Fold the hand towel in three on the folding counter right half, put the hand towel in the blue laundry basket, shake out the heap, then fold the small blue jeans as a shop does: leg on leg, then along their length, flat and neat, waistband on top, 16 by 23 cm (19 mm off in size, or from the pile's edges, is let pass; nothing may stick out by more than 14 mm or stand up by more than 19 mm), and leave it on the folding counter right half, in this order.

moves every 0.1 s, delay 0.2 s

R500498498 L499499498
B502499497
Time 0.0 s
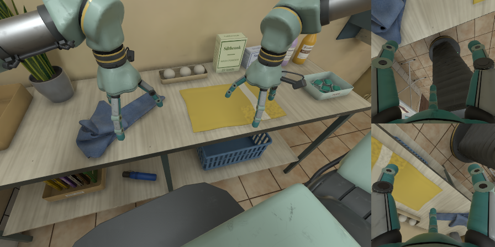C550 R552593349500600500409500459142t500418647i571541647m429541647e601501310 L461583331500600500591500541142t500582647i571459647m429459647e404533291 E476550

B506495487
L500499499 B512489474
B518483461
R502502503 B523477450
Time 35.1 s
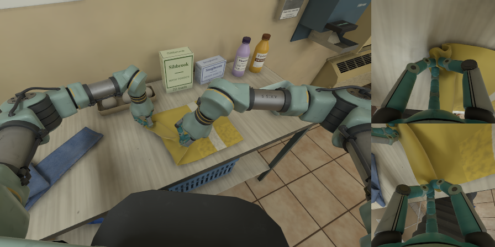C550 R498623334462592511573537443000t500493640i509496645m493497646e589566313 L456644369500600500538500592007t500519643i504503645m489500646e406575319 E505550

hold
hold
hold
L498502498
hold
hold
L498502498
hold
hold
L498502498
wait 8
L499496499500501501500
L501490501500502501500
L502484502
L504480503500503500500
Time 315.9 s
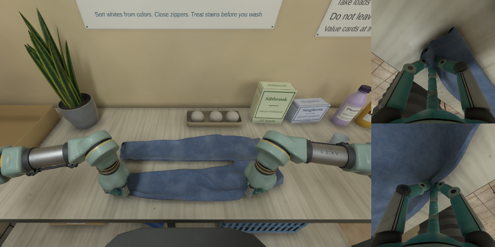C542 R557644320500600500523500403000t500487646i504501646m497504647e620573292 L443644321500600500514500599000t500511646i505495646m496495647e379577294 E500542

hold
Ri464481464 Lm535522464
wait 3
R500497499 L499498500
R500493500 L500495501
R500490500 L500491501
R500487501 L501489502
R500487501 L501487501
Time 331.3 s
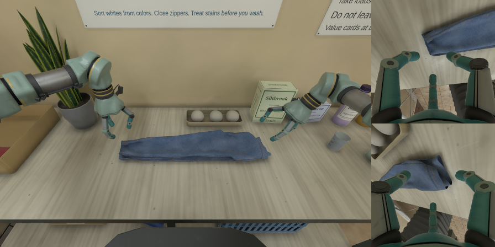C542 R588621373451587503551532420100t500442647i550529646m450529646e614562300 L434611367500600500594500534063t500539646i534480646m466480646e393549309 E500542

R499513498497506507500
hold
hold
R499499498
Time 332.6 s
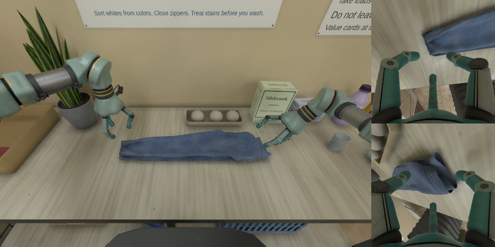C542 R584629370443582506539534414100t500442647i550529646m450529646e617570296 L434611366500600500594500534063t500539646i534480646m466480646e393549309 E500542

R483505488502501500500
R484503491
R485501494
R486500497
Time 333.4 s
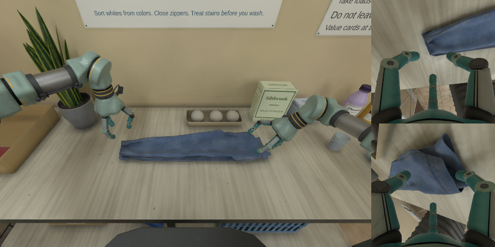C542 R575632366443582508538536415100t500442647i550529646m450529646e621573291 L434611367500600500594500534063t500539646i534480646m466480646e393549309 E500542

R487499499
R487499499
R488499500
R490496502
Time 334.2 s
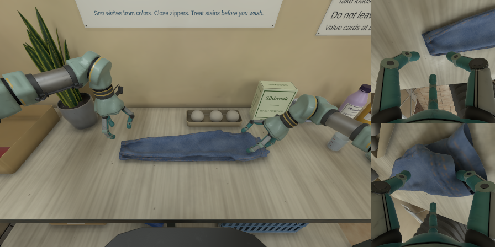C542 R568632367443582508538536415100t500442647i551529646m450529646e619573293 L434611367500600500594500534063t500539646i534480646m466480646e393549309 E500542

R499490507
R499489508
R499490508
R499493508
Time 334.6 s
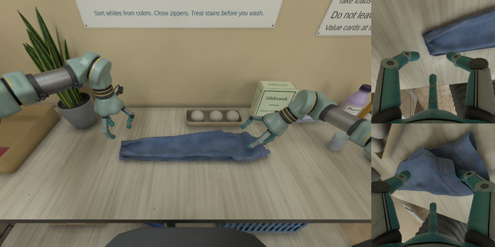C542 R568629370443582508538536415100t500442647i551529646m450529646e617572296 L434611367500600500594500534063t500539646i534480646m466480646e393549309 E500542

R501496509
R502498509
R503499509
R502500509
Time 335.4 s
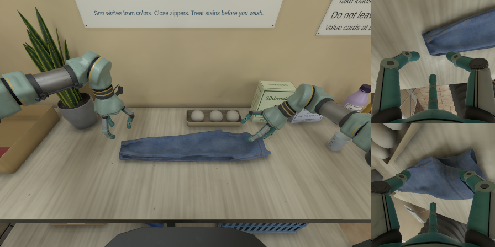C542 R569627377443582508538536415100t500442647i550529646m450529646e612571301 L434611366500600500594500534063t500539646i534480646m466480646e393549309 E500542

R500499502
hold
hold
hold
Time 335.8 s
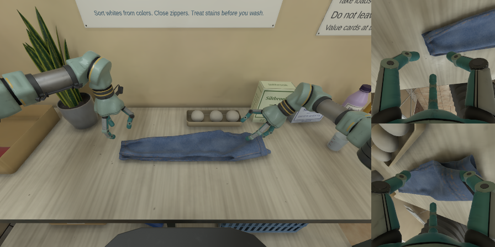C542 R569628379443582508538536415100t500442647i550529646m450529646e609570303 L434611366500600500594500534063t500539646i534480646m466480646e393549309 E500542

R499495497
R498492495
R497489493
R497488492
R496488492
R496488493
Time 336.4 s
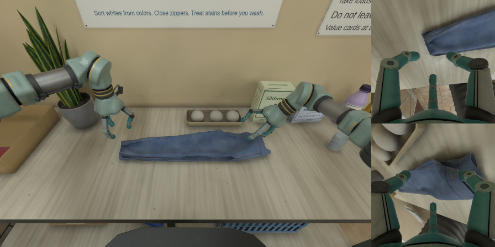C542 R569626378443582508538536415100t500442647i550529646m450529646e610570302 L434611366500600500594500534063t500539646i534480646m466480646e393549309 E500542

R496488493
R496488493
hold
R498494496
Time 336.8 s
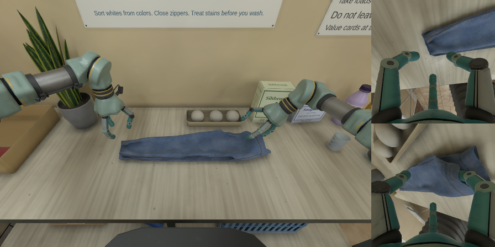C542 R568623376443582509538536415100t500442647i550529646m450529646e612568301 L434611366500600500594500534063t500539646i534480646m466480646e393549309 E500542

hold
hold
hold
hold
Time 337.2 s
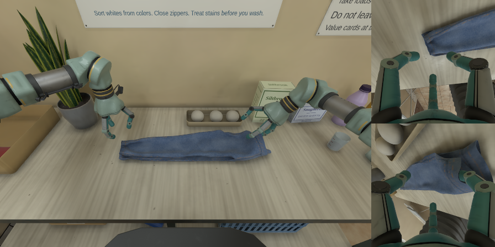C542 R567621375443582508538536415100t500442647i550529646m450529646e613568300 L434611366500600500594500534063t500539646i534480646m466480646e393549309 E500542

R501500500
R501502502
R502503504
R502504505
R502504505
R502504504
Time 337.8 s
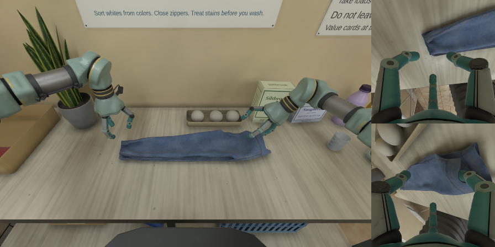C542 R568622376443582508538536415100t500442647i550529646m450529646e613568301 L434611366500600500594500534063t500539646i534480646m466480646e393549309 E500542

R502504501
R502505498
R501506495
R501507494
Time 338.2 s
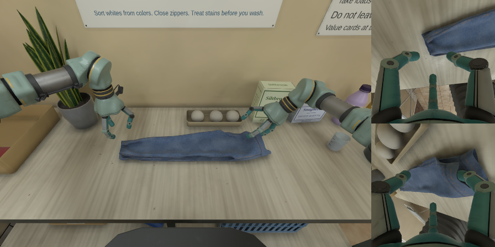C542 R569624378443582508538536415100t500442647i550529646m450529646e611568302 L434611366500600500594500534063t500539646i534480646m466480646e393549309 E500542

R500507494
R500507494
R500506494
R500506493
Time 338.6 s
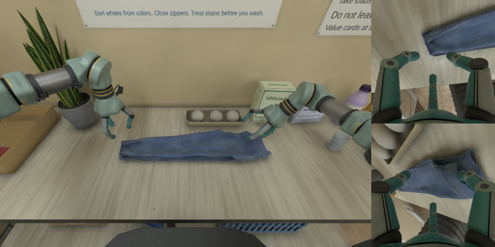C542 R569626377443582508538536415100t500442647i550529646m450529646e611570301 L434611366500600500594500534063t500539646i534480646m466480646e393549309 E500542

R500506492
R500506491
R500506491
R501505491
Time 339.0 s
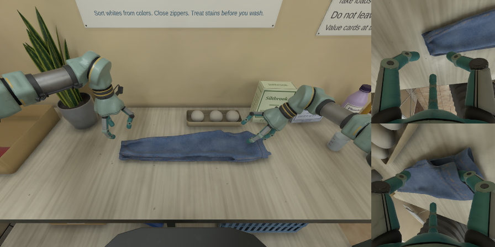C542 R569629375443582508538536415100t500442647i550529646m450529646e613571300 L434611366500600500594500534063t500539646i534480646m466480646e393549309 E500542

R504503493
R508501495
R512500497
R513499497
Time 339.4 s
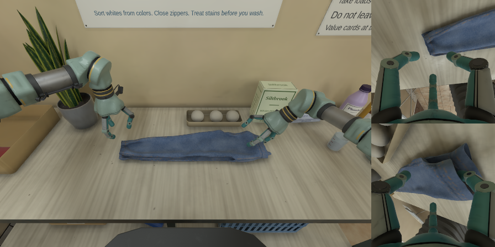C542 R570631373443582508538536415100t500442647i550529646m450529646e614572298 L434611366500600500594500534063t500539646i534480646m466480646e393549309 E500542

R514499498
R513498498
R514498498
R513498498
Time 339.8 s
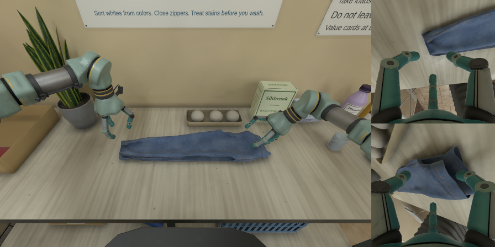C542 R574631372443582508538536415100t500442647i550529646m450529646e615572297 L434611367500600500594500534063t500539646i534480646m466480646e393549309 E500542

R514498498
R514498498
R514495498
R513492498
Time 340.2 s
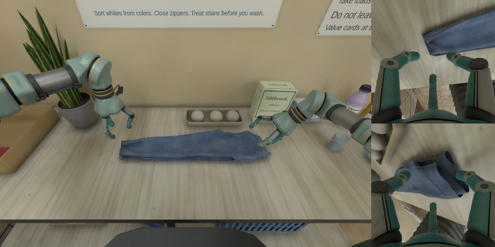C542 R578631372443582508538536415100t500442647i550529646m450529646e616572297 L434611367500600500594500534063t500539646i534480646m466480646e393549309 E500542

R513490498
R513489498
R514489498
R513489499
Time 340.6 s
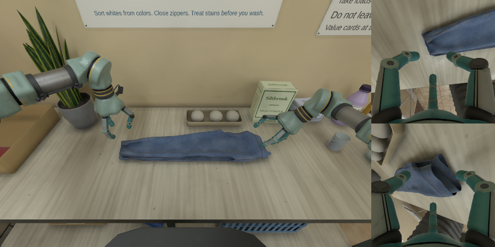C542 R583630372443582508538536415100t500442647i550529646m450529646e616571297 L434611366500600500594500534063t500539646i534480646m466480646e393549309 E500542

R509491498
hold
hold
hold
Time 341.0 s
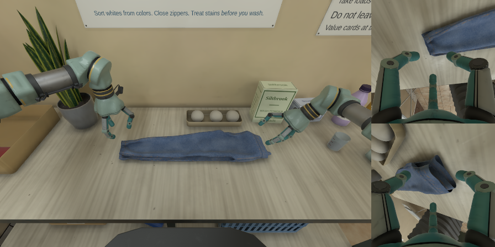C542 R587627372443582508538536415100t500442647i550529646m450529646e617569297 L434611367500600500594500534063t500539646i534480646m466480646e393549309 E500542

hold
R499496498503493497500t500510500i492495500m508496500 L499504499500502500500t500498500i497502500m503502500
R498493498505487493500t500513500i489494500m511494500 L497510499500504501500t500490498i488507497m512508497
R497491498506481491500i489494500m511494500 L496515499500505501500t500497499i496502499m504503499
R496490498506479489500t500503500i495497500m504497500 L495516499500505501500t500488497i487508496m514508496
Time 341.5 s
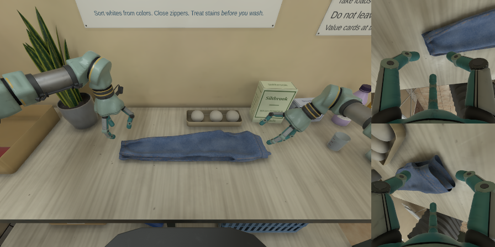C542 R588626372443582508540536415098t500444647i549529646m451528646e617568297 L434611367500600500594500534062t500539646i534480646m467480646e393549309 E500542

R496489497506478489500i499499500m501499500 L496517499500505501500t500503502i505497502m495497502
R497489497507478489500t500506499i492495499m508495499 L495516498500505501500t500504502i505497502
R497489497507478489500t500503500i498499500m502499500 L496516498500506501500t500507502
R497490497507479489500t500507499i491495499m509495499 L496516498500506501500
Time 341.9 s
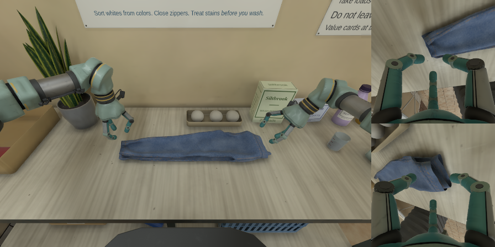C542 R588624372451587502560536429077t500453647i540523646m460523646e615564299 L433616367499600500596501529040t500530645i524486644m477487644e393551309 E500542

R497490497506479489500t500499501i502501501m498501501 L496517498500506501500
R497490496506479489500t500499500 L496517499500505501500
R497489496506478489500 L496516499500505501500
R497489497507478489500 L496516499500505501500
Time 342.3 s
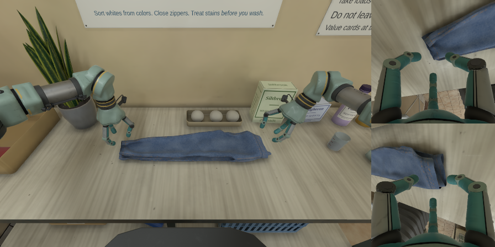C542 R587621371462592499579532448064t500459646i534520646m466519646e614560301 L432622366498600500597502523056t500537647i531482647m469482647e393554309 E500542

R497489497507478490500 L496516499500506501500
R496490496507479490500 L496516499500506501500
R497490496506479489500 L496516499500506501500
R497491496506480490500 L496516499500505501500
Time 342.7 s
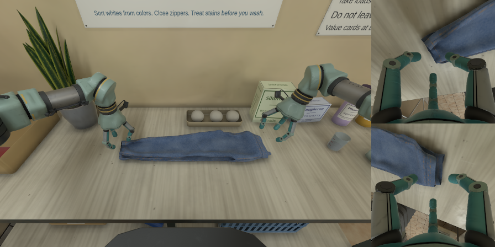C542 R587618370474596498593525471071t500457646i538522647m462521647e613556301 L431627367496600500599504517057t500537647i531482647m469482647e393557309 E500542

R498492497504485492500 L497511499
L498506499501502501500
hold
hold
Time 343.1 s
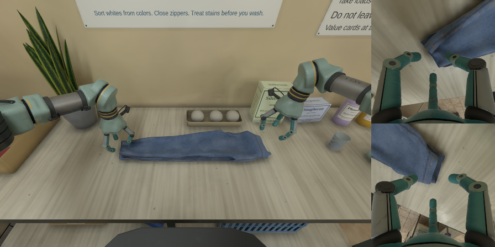C542 R586616370485599500599515494071t500456646i538522647m462522647e613552301 L430633367495600500599505511057t500537647i531482647m469482647e393559309 E500542

L500499498500500500500
hold
R499499499 L499501498500500499500
L499505498500500497500
L499508498500500496500
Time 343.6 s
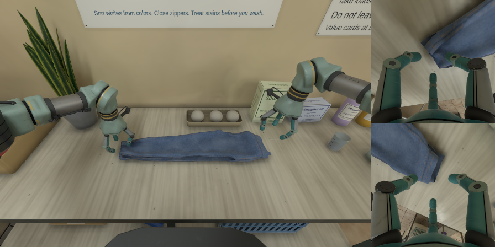C542 R586616370486599500599513496071t500456646i538522647m462522647e613552301 L429633367495600500599505510057t500537647i531482647m469482647e393560309 E500542

L499511498500500495500
L500511498500500495500
L500512498500500495500
L500511498500500496500
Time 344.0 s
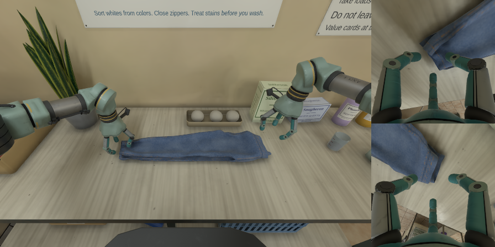C542 R586616370486599500599514496071t500456646i538522647m462522647e613552301 L429636366498600500599502510057t500537647i531482647m469482647e392562308 E500542

L500509498
L500508498
L500507498500500499500
L500506499
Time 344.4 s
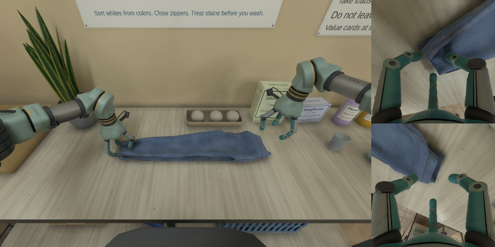C542 R586616370486599500599514496071t500456646i538522647m462522647e613552301 L430640366503600500599497510057t500537647i531482647m469482647e392565307 E500542

L500506499
L500505499
hold
hold
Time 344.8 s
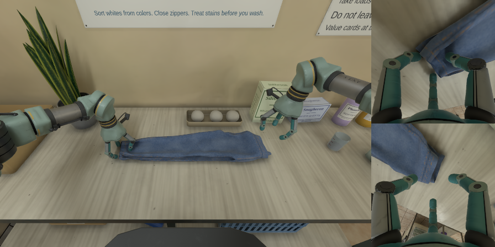C542 R586616370486599500599514496071t500456646i538522647m462522647e613552302 L430642366504600500599497510057t500537647i531482647m469482647e392566307 E500542

hold
L500501499t500496500i497502500m504502500
L502501499i496503500m505503500
L503501499t500496500
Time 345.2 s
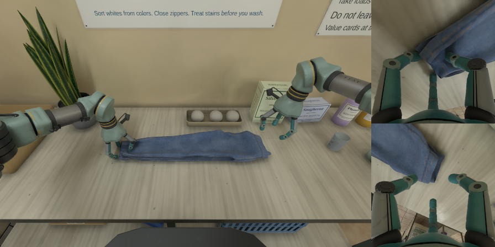C542 R586616370486599500599514496071t500456646i538522647m462522647e613552302 L430643367504600500599496510056t500536646i531482647m469482647e392567307 E500542

L503501499t500496500i496503500m505503500
L503501499t500496500i496502500m505503500
L503501499t500496501i496502500m505503500
L503501499t500496501i496502500m505503500
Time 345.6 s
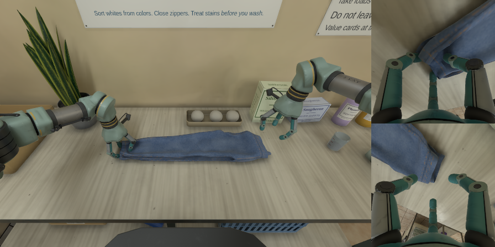C542 R586616370486599500599514496071t500456646i538522647m462522647e613552302 L431643367504600500599496510046t500531646i527484647m474485647e392567308 E500542

L503501499t500496501i496503500m505503500
L502501499t500495500i496503500m505503500
L502501499t500495500i495503500m505503500
L502501499t500495500i495503500m506503500
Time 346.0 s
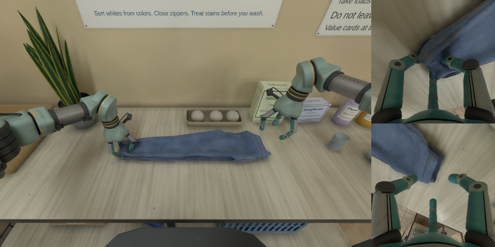C542 R586616370486599500599514496071t500456646i538522647m462522647e613552302 L432643367504600500599496510035t500526647i523486647m480488647e393567308 E500542

L503502499t500495500i495503500m506503499
L503502499t500495500i495504500m506504499
L503502499t500495500i495504499m506504499
L502502499t500495500i494504499
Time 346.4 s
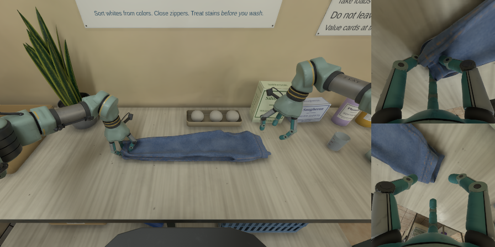C542 R586616370486599500599514496071t500456646i538522647m462522647e613552302 L433643367504600500599496510025t500522647i518489647m485491647e393567309 E500542

L502502499t500495500i494504499m505503500
L502502499t500499500m505503500
L502502499i495504500m505504500
Li495504499m506504499
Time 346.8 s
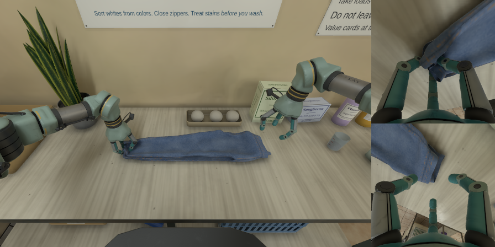C542 R586616370486599500599514496071t500456646i538522647m462522647e613552302 L434643367504600500599496510015t500517647i513491647m490493647e394567309 E500542

Lt500501500i495505499m506504499
L501502498i494505499
Lt500493497i490507494m511506493
Lt500481491i476514483m524514481
Lt500471483i465520469m535519467
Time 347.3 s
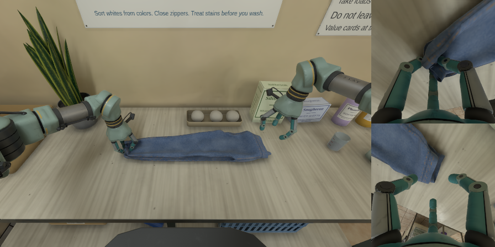C542 R586616370486599500599514496071t500456646i538522647m462522647e613552302 L435642367504600500599496510011t500518647i512493648m492496649e395567310 E500542

Lt500471481i464521466m537520464
hold
Lt500473482i465520467m536519465
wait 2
L501498498
L502495498
L503492498
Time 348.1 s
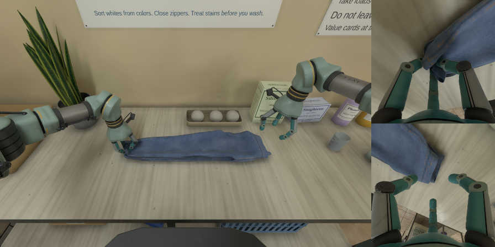C542 R586616370486599500599514496071t500456646i538522647m462522647e613552302 L435643367504600500599496510005t500514645i510494647m493498647e395567309 E500542

L503490498
L503488498
L503487498t500474483
L505484499
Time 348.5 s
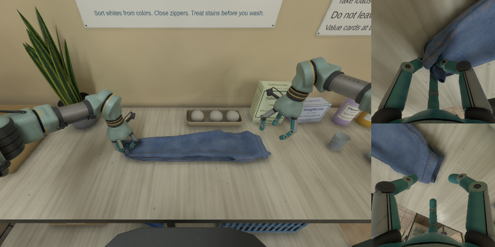C542 R586616370486599500599514496071t500456646i538522647m462522647e613552301 L436641367504600500599496510005t500513645i510495646m493498647e395566309 E500542

L507482499
L509480499500501500500
L509478499
L509477499
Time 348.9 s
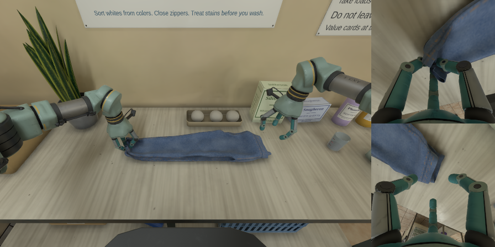C542 R586616370486599500599514496071t500456646i538522647m462522647e613552301 L437637367504600500599497510005t500514645i510495646m493498647e395564310 E500542

L510478498500501500500
L512478498
L515479498500502500500
L517480499
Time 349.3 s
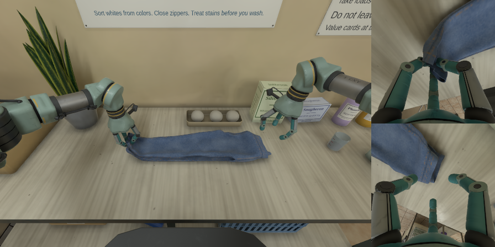C542 R586616370486599500599514496071t500456646i538522647m462522647e613552301 L440630367503600500600497509005t500514645i510495646m493498647e396560311 E500542

L519480499500502500500
L519480499
L519479499500502500500
L518480499
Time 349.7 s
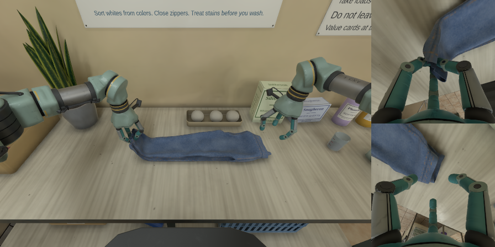C542 R586616370486599500599514496071t500456646i538522647m462522647e613552301 L445624367503600500600497507005t500514645i510495646m493498647e398556312 E500542

L519481498
L520483498501502500500
L523486498
L525489498500502499500
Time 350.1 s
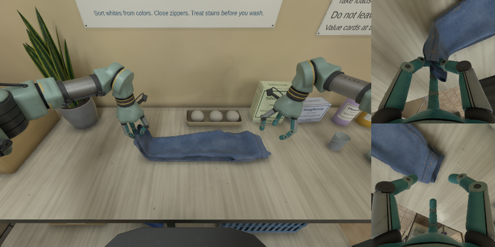C542 R586616370486599500599514496071t500456646i538522647m462522647e613552301 L451618367503600500600497506005t500514645i509495646m493498647e402552314 E500542

L526490499500502499500
L526491499500503499500
L526491498
L526491498500503500500
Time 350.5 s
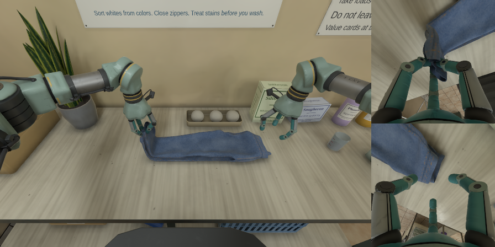C542 R586616370486599500599514496071t500456646i538522647m462522647e613552301 L459615367504600500600496504005t500514645i509495646m493498647e407550317 E500542

L524491498
L517493498
hold
hold
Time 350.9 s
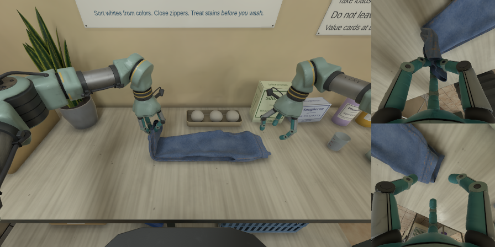C542 R586616370486599500599514496071t500456646i538522647m462522647e613552301 L468612366504600500600496501005t500514645i509495646m493498647e413549319 E500542

L500498499
hold
hold
L507501499501501500500
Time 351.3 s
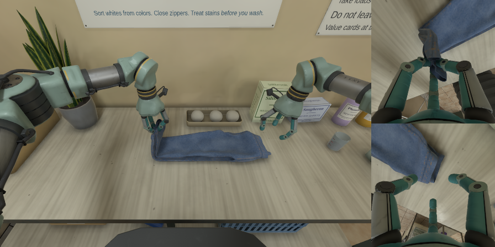C542 R586616370486599500599514496071t500456646i538522647m462522647e613552301 L470611366504600500600496500005t500514645i509495646m493498647e415548320 E500542

L515503498501502501500
L522505498
L524505498500502502500e526507508
L524505499500502502500
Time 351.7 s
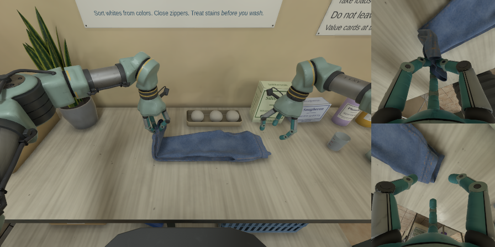C542 R586616370486599500599514496071t500456646i538522647m462522647e613552301 L472612367503600500600497499005t500514645i509495646m493498647e416549320 E500542

L524505499500503502500
L524506499
L524506498500503501500
L523508498
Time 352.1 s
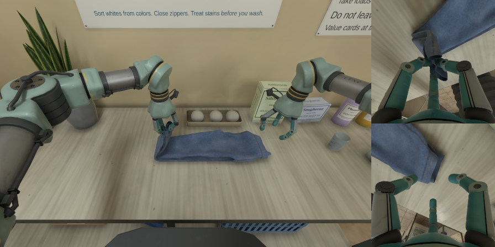C542 R586616370486599500599514496071t500456646i538522647m462522647e613552301 L480614366501600500600499497005t500514645i509495646m493498647e423550322 E500542

L522510498501502500500
L521512498
L520512498501502500500
L519512498
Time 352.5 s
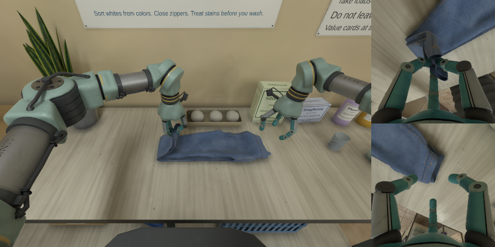C542 R586616370486599500599514496071t500456646i538522647m462522647e613552301 L487617366500600500600500494005t500514645i509494646m493498647e431552324 E500542

L519512498500502500500
L520513499
L519513498
L517513498500501499500
